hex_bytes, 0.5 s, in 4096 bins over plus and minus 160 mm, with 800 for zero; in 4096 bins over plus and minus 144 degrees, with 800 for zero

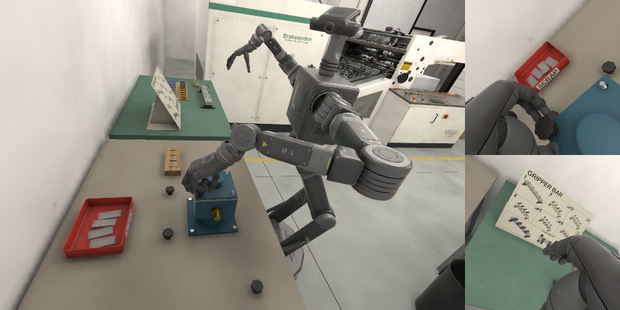R 72 275 1329, 0 100 0, -100 0 2, 96, tips 15 -12 123, 21 106 124, 4 106 125, -13 107 122, -28 104 102. L -33 459 508, 0 100 0, 100 0 5, 36, tips 15 -21 124, 24 -73 125, 6 -72 125, -10 -41 66, -21 -39 59. Base. Camera 641, 7 54 84, 99 -13 0

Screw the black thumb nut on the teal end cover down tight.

7FC7FE8018008008000008008008008008008008008008008008008008008008008017FE7FF8028034F8A06800800800800800800800800800800800800800800800800800800
